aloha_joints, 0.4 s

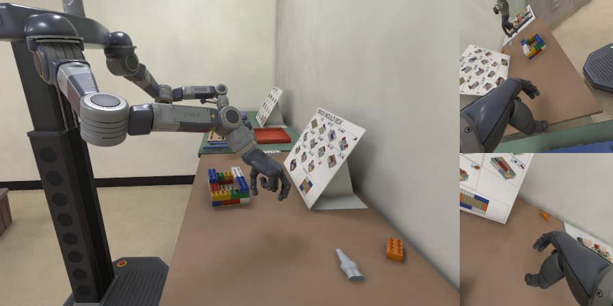R joints 42 67 -92 69 37 -58 61, 638 -273 108, 0 1 -100, 94 -34 0, 58, tips 14 10 124, 24 83 125, 7 84 125, -10 40 66, -22 39 59. L joints 64 58 -69 57 89 -89 -90, 483 380 111, 0 0 -100, -23 97 0, 58, tips 15 -10 125, 24 -83 126, 7 -83 125, -10 -40 66, -21 -39 59. Torso joints 638. Base. Camera 553 -962 465, -3 95 -32, 100 2 -3
[1.120, 1.014, -1.196, 1.002, 1.557, -1.547, -1.576, 0.61, 0.015, -0.010, 0.125, 0.024, -0.083, 0.126, 0.007, -0.083, 0.125, -0.010, -0.040, 0.066, -0.021, -0.039, 0.059, 0.735, 1.167, -1.607, 1.199, 0.641, -1.007, 1.065, 0.61, 0.014, 0.010, 0.124, 0.024, 0.083, 0.125, 0.007, 0.084, 0.125, -0.010, 0.040, 0.066, -0.022, 0.039, 0.059, 0.638, 0.000, 0.000, 0.000]

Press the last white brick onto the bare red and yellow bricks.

[1.120, 1.014, -1.197, 1.002, 1.557, -1.546, -1.576, 0.61, 0.015, -0.010, 0.125, 0.024, -0.083, 0.126, 0.007, -0.084, 0.125, -0.010, -0.040, 0.066, -0.020, -0.039, 0.059, 0.725, 1.171, -1.597, 1.162, 0.646, -1.003, 1.053, 0.61, 0.015, 0.010, 0.124, 0.024, 0.083, 0.125, 0.007, 0.084, 0.125, -0.010, 0.040, 0.067, -0.021, 0.039, 0.058, 0.638, 0.000, 0.000, 0.000]
